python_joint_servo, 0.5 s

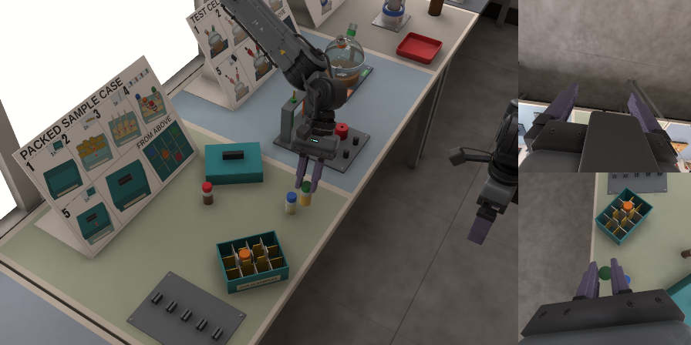R joints -23 67 -44 128 23 -58 -109, 290 -337 150, 51 -17 -85, -31 -95 0, 23. L joints 20 -8 -34 93 11 -114 84, 463 -9 261, 0 -1 -100, 86 -51 1, 94. Torso joints 613. Base. Camera 1167 -409 1112, -69 -3 -73, -4 100 0
right.servo_j([-0.397, 1.176, -0.762, 2.228, 0.399, -1.020, -1.903])
right.gripper.move(0.023)
left.servo_j([0.342, -0.146, -0.585, 1.626, 0.195, -1.989, 1.458])
left.gripper.move(0.094)
torso.move(0.613)
base.move(0.000, 0.000, 0.000)

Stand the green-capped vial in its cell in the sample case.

right.servo_j([-0.303, 1.179, -0.483, 2.048, -0.246, -0.956, -1.378])
right.gripper.move(0.014)
